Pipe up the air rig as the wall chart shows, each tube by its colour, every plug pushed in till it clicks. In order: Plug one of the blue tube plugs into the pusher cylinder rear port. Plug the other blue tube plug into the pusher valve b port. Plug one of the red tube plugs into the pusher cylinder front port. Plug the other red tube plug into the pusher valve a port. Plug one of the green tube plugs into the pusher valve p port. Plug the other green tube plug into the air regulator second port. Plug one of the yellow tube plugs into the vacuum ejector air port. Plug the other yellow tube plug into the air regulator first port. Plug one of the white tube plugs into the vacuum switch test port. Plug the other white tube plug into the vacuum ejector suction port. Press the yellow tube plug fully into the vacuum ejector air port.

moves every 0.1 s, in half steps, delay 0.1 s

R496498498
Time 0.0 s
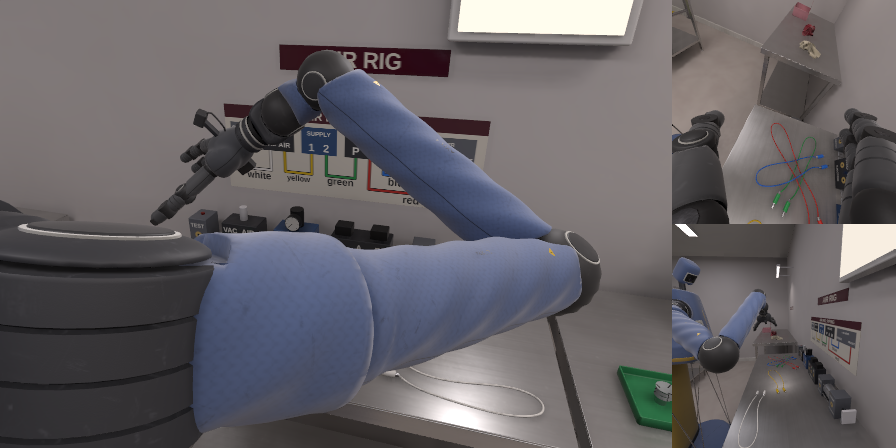C525 R428574451420557520507476597152t500408677i515590678m485590678e575579383

R496494498
R496482498e503488493
R497468499e505472492
R496456498e505460492
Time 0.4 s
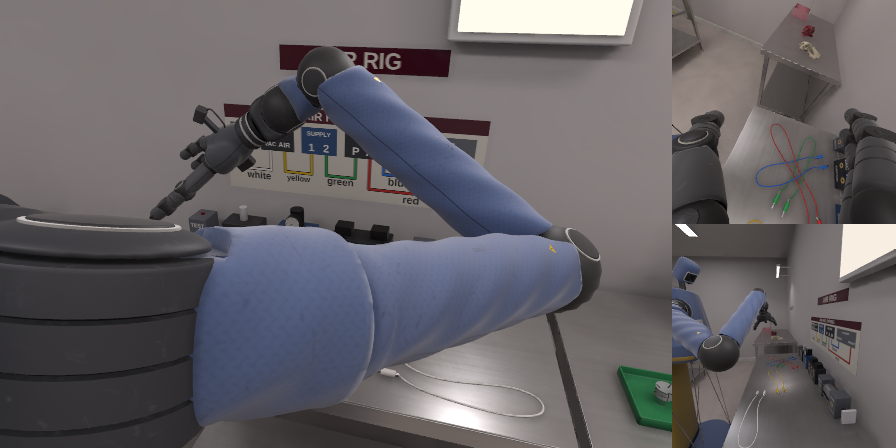C525 R428572451420557520507476597152t500408677i515590678m485590678e574577383

R498448497e504456495
R498444497e503454498
R496456498e504462495
R497462499e503464493
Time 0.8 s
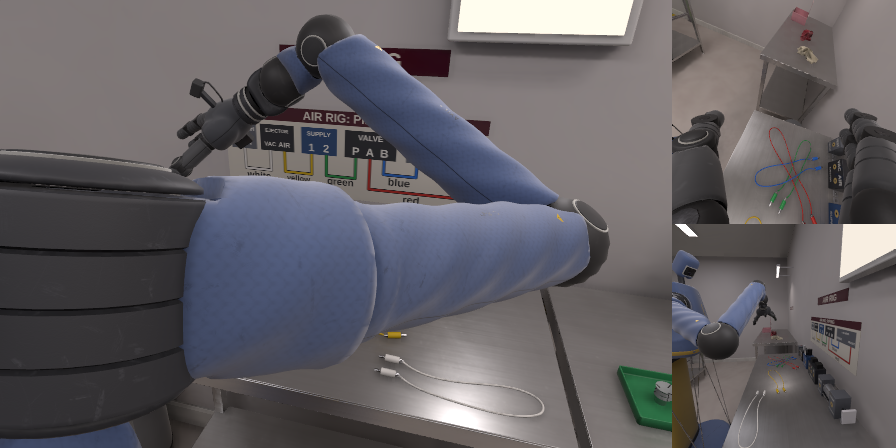C525 R428561451420557520507476597152t500408677i515590678m485590678e575567384

R497458499e505460492
R496454498e504460495
R496460498e503466493
R496458498e503464493
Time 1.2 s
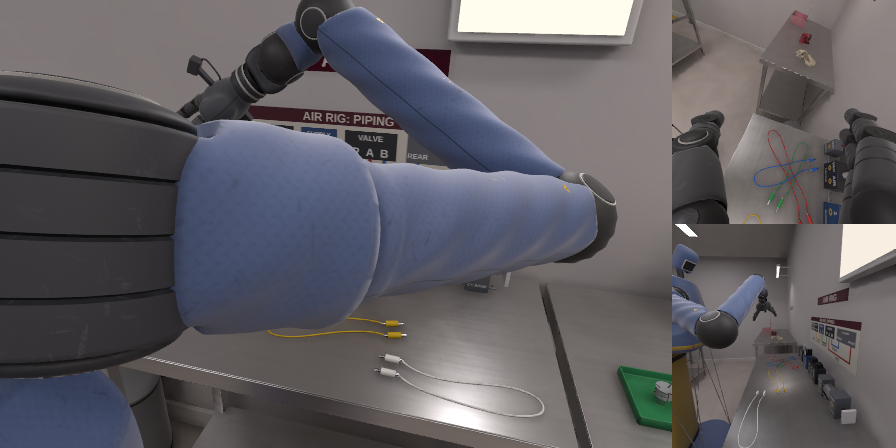C525 R428552451420557520507476597152t500408677i515590678m485590678e575558384

R498456497e505460492
R498460497e505462492
R496472498e505470490
R497484499e505484490
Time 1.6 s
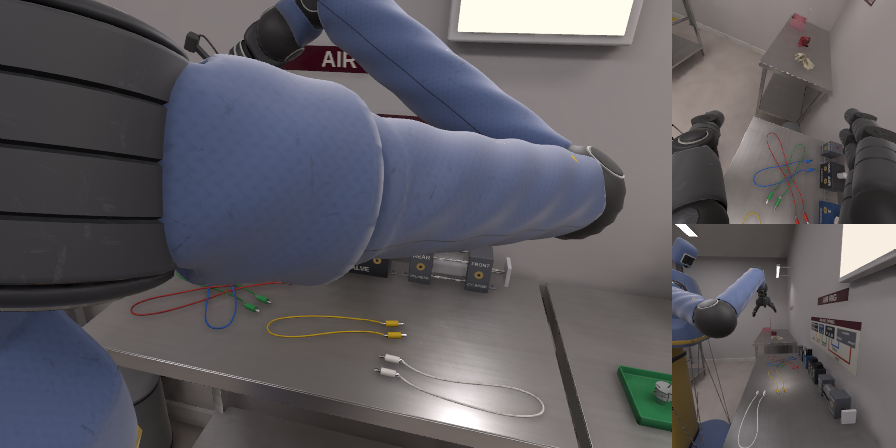C525 R428544451420557520507476597152t500408677i515590678m485590678e575550384

hold
R496498498
hold
hold
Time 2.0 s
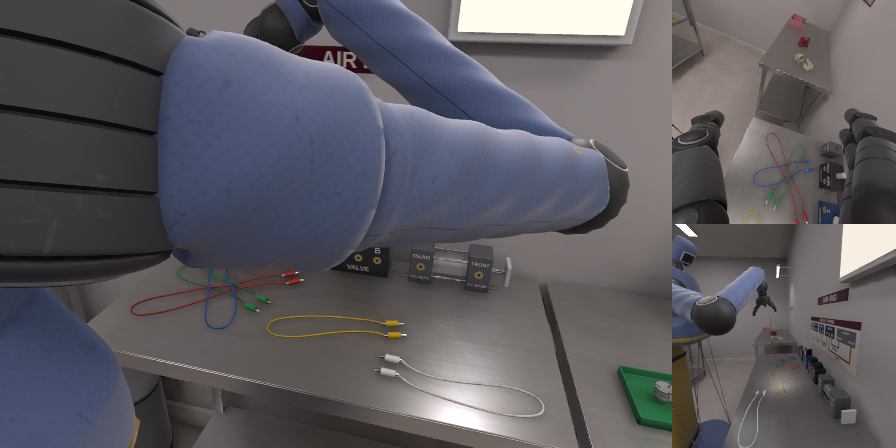C525 R428543451420557520507476597152t500408677i515590678m485590678e575548383

hold
B504506498
B512517493
B520529488
B526538485
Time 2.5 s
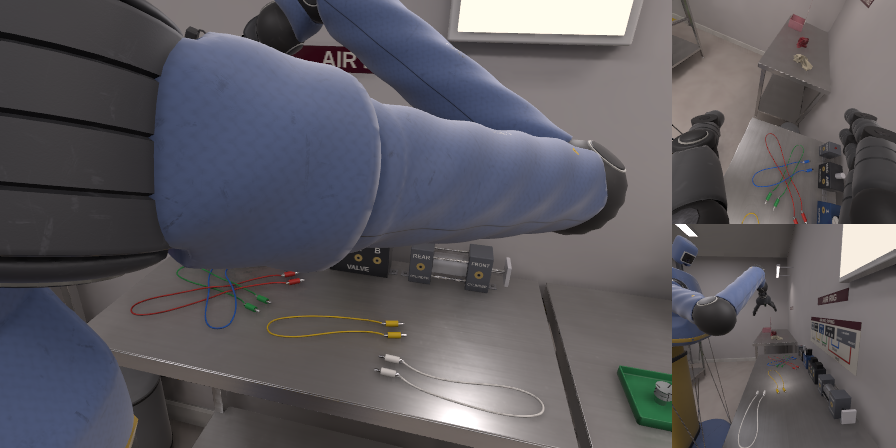C525 R428543453420556521508476597152t500408677i515590678m485590678e572548385

B529542483
B528541483
B523534486
B516524491
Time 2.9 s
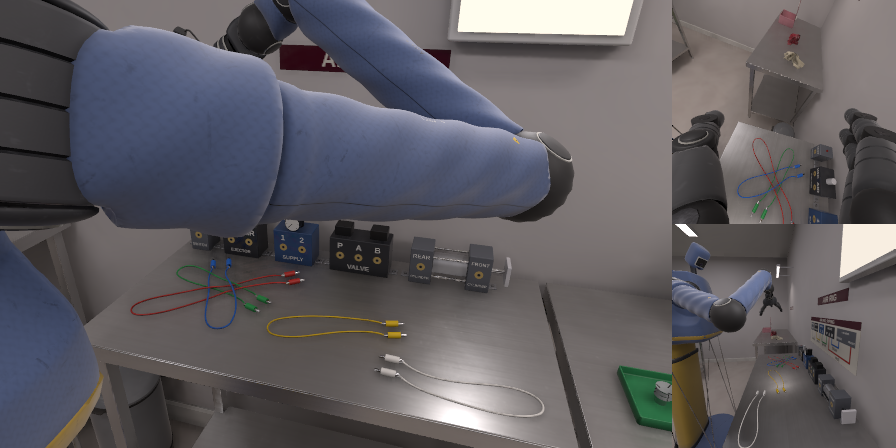C525 R419544468422557524513477596152t500408677i515590678m485590678e562547392

hold
hold
hold
hold
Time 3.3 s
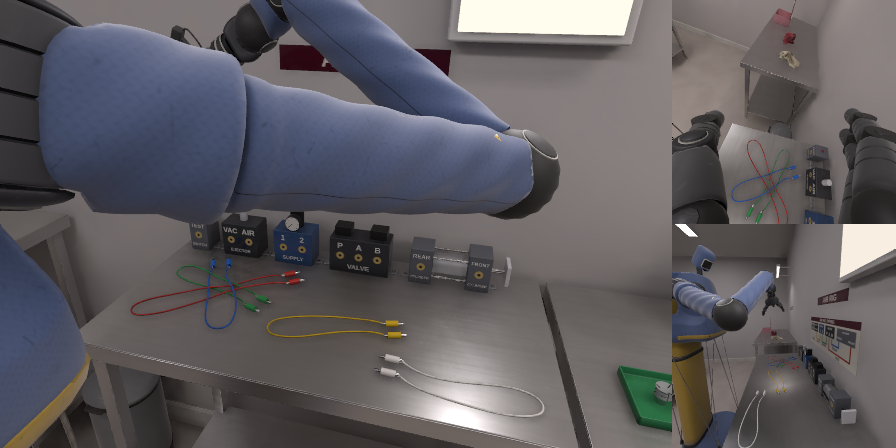C525 R418543472422557526514476596152t500408677i515590678m485590678e559547392

R488500507
hold
hold
hold
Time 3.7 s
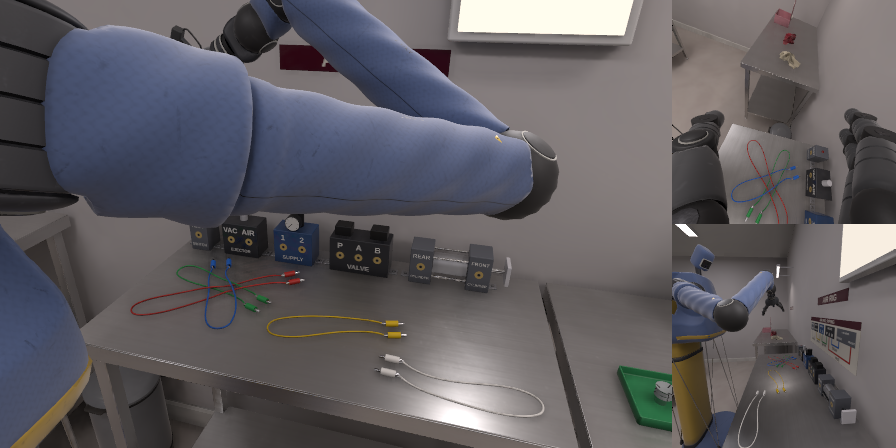C525 R417543472422557526514477596152t500408677i515590678m485590678e558548394

hold
R498498497
R494498499
hold
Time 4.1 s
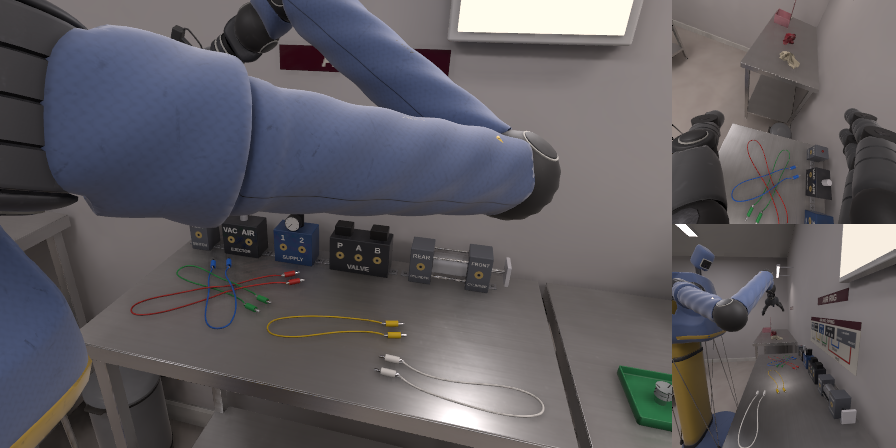C525 R418543472422557526514476596152t500408677i515590678m485590678e558547393

hold
hold
hold
hold
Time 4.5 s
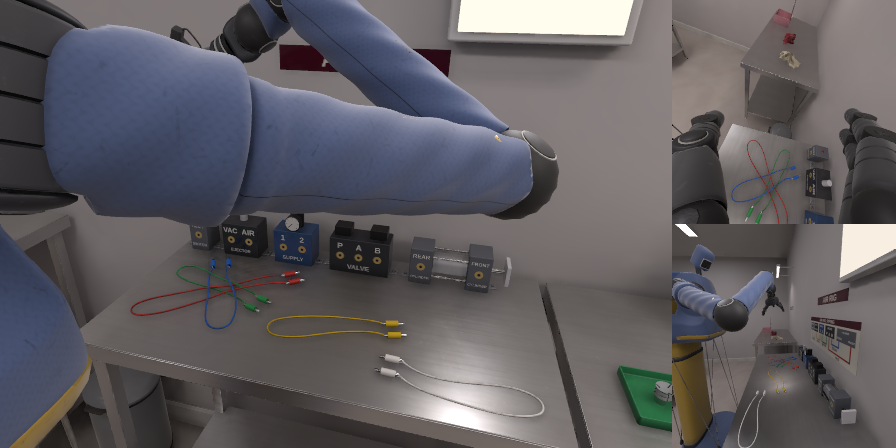C525 R417543472422557526514476596152t500408677i515590678m485590678e558547394

hold
hold
R498506497502498496500t500508500i500492500m500492500
R499516496504498492500t500512500i500488500m500488500
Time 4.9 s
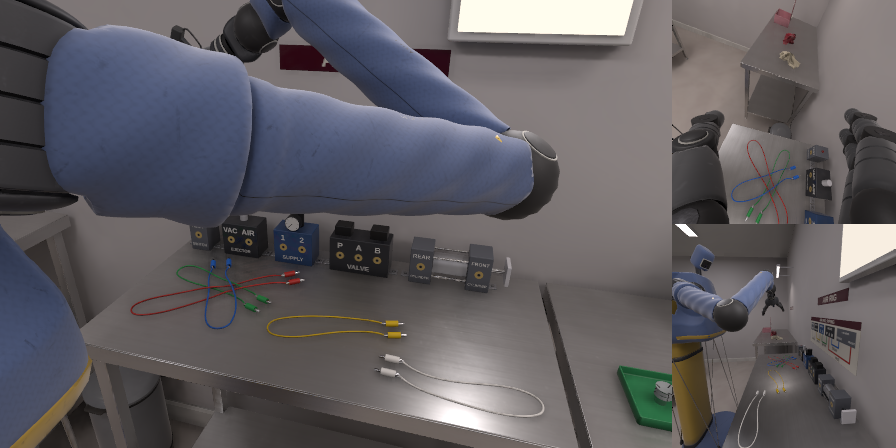C525 R417544472422557526514476596152t500408677i515590678m485590678e558547394

R501526494508498484500t500511500i500489500m500489500
R504534492512498476500t500509499i500490499m500490499
R501540492516498465500t500507499i500489499m500489499
R500544490521498454500t500506500i500489500m500489500
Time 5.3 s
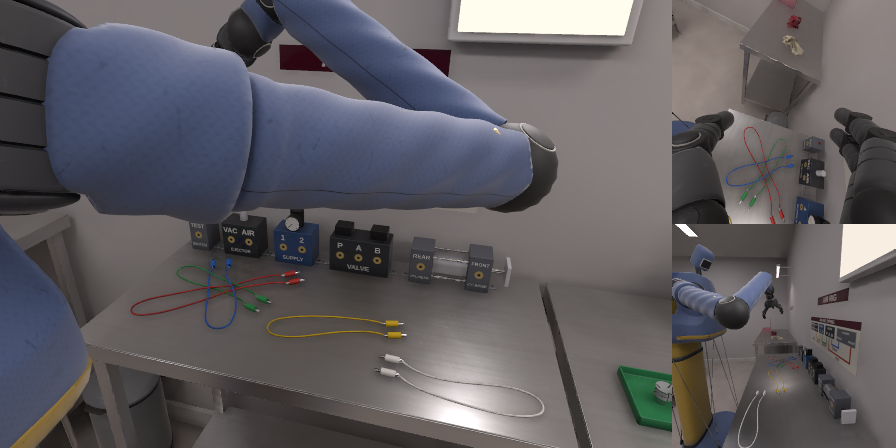C525 R419551471430565529508468594129t500423677i515575678m485575678e558545395

R498546491523498448500t500506500i500488500m500488500
R498544491525496444500t500507500i500488500m500488500
R498538491525496449500t500508500i500488500m500488500e464422562
R498532491521496457500t500508500i500488500m500488500e475400546
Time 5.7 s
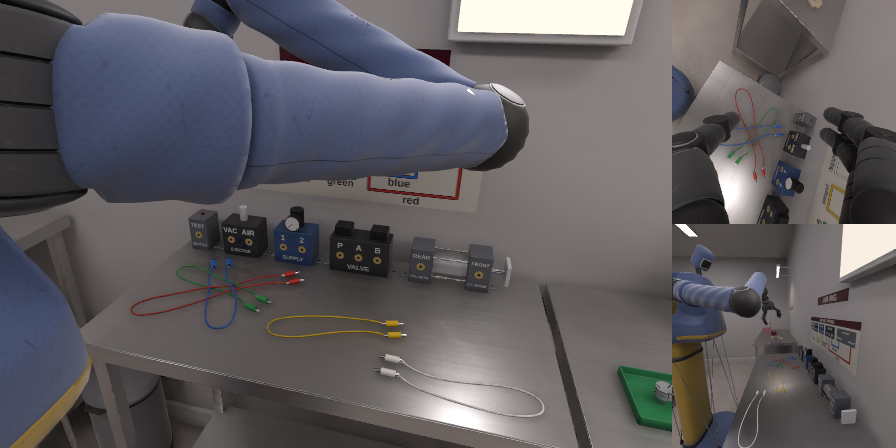C525 R420562470456580541491451587106t500431677i515560678m485560678e552535408

R500530493517496460500t500509500i500488499m500488499e477382542
R500536493517492460500t500509500i500488495m500488495e465380544
R500540493519490458500t500509500i500488489m500488489e450380547
R500550490518484457500t500509500i500486484m500486484e443394547
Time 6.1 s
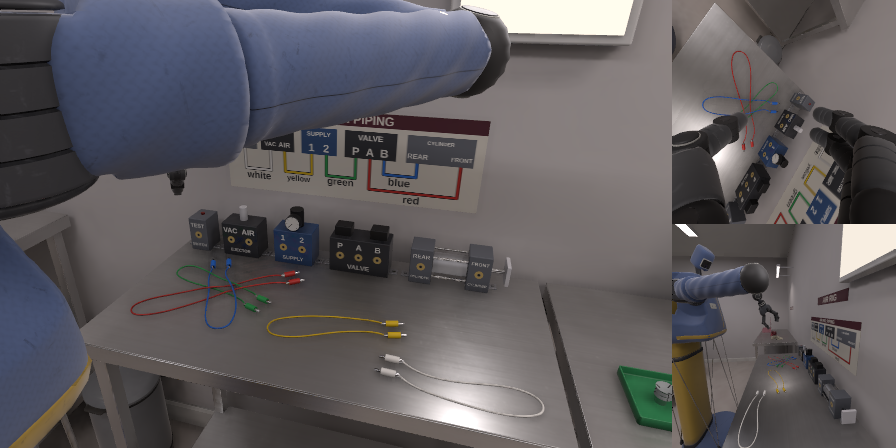C525 R421570469479583551471445578081t500441677i515545675m485545675e545511418

R503562490515474459500t500509500i500489487m500489487e451424534
R504574489511468462500t500512493i500490493m500490493e470456523
R507578490508462467500t500512488i500491497m500491497e480476510
R506578491503460468500t500512484i500494499m500494499e495486504
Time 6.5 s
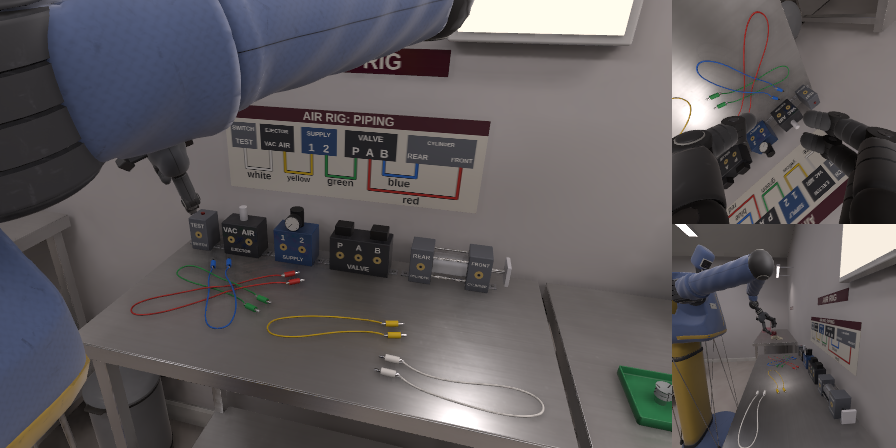C525 R422585468492581558440449562053t500455673i515530661m485530661e533493427

R504578492502458469500t500512488i500495500m500495500e495496504
R502578493503458470500t500509493i500495500m500495500e506528501
R501580492503458470500t500507497e516566498
R504580492498458474500t500506500e530576487
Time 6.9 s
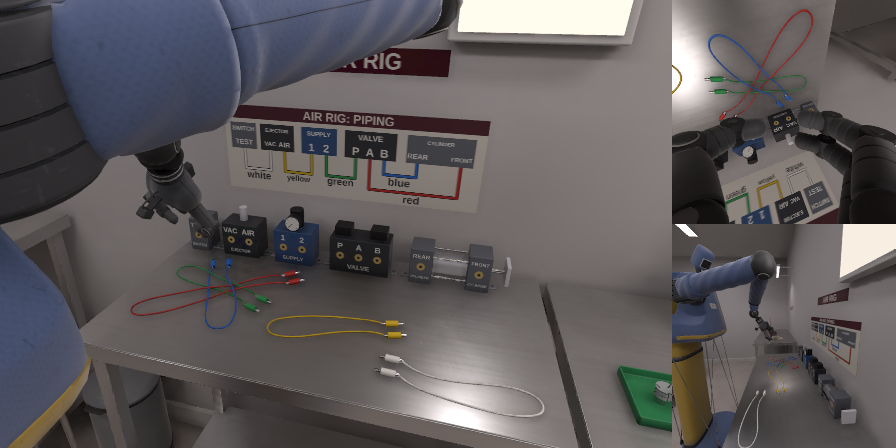C525 R424603467493581558414466537032t500469659i515523660m485523660e530492430

R505580494489458478500t500505500
R504576495478460481500t500503500
R500570497468462484500t500505498i500496499m500496499
R498566501459464485500t500501500i500499500m500499500
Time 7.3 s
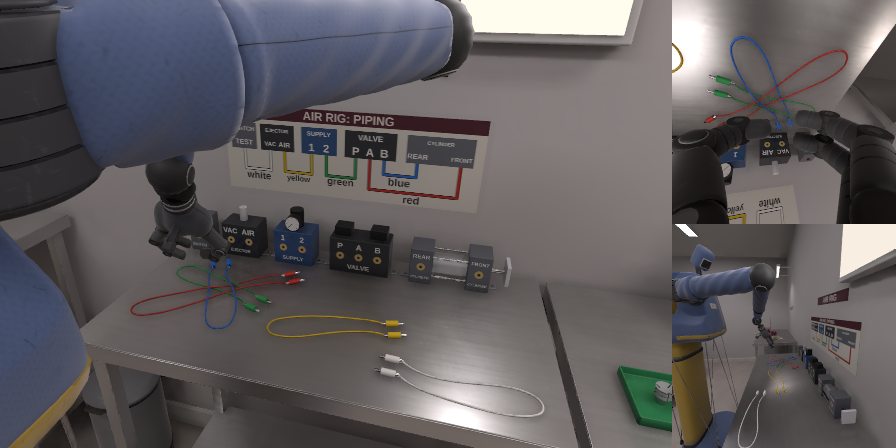C525 R426621466491589546402484511025t500474658i515522660m485522660e534507428

R500564503455466486500t500505498i500496498m500496498
R500562503456470485500t500501501i500502501m500502501e463512530
R498562501461474484500i500502501m500502501e445512543
R497560500470478487500e449518538
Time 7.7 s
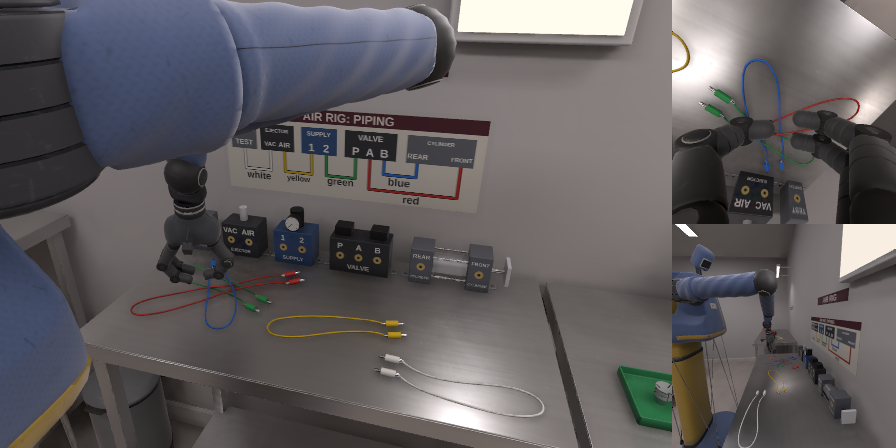C525 R426637466494599513401495490020t500477658i515520659m485520659e529511432

R499556498480484490500
R500546497490490493500
R499538498
R499528498
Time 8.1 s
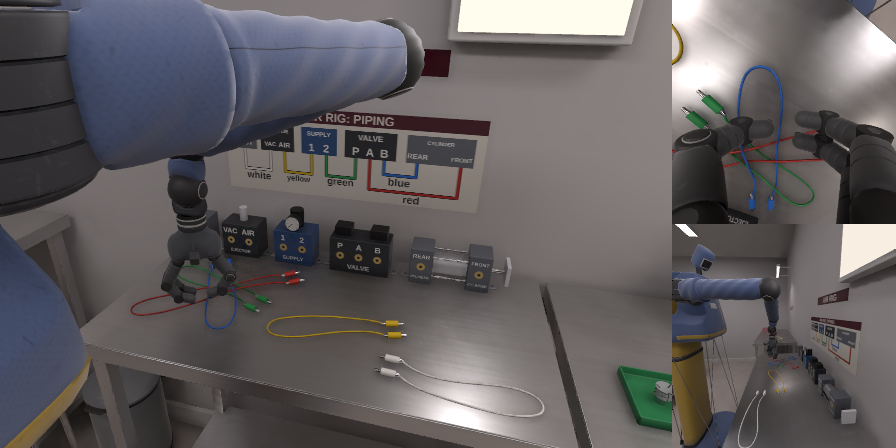C525 R427649465500600500402500479022t500477658i515521660m485521660e520516439

R499516498
R496506498
R496502498
hold
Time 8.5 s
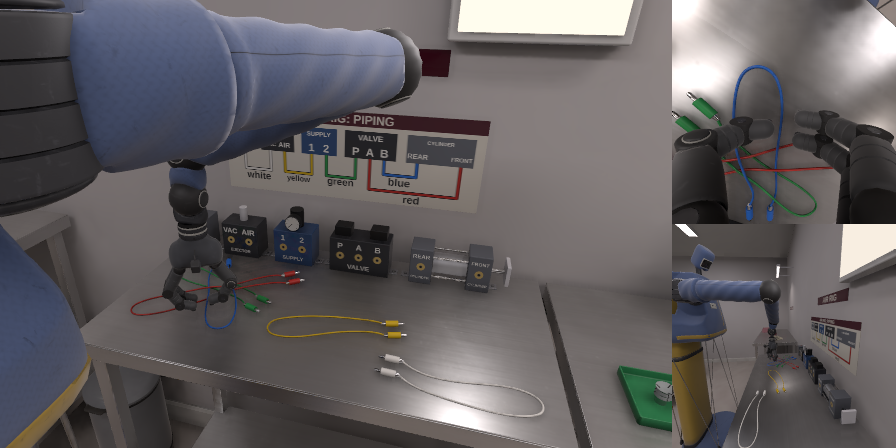C525 R427652465500600500402500479022t500477658i515521660m485521660e519519439

hold
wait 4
R494496499
R493496498
hold
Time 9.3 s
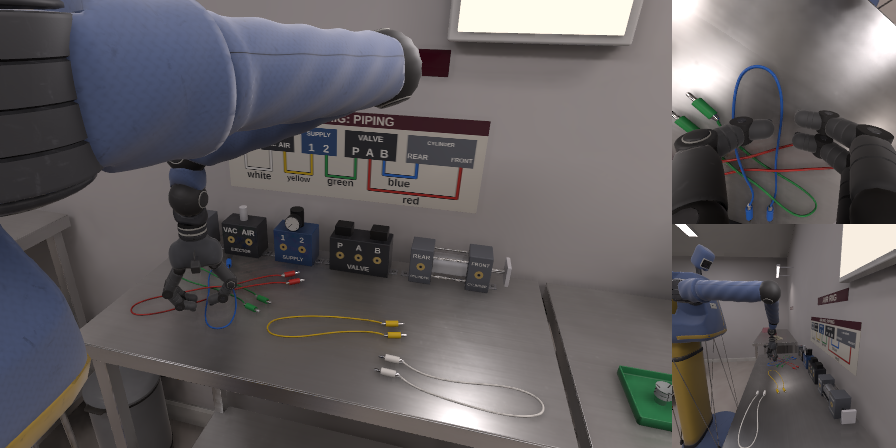C525 R426652465500600500402500479022t500477658i515521660m485521660e519519439

hold
R501510502
R504520502
R503522500
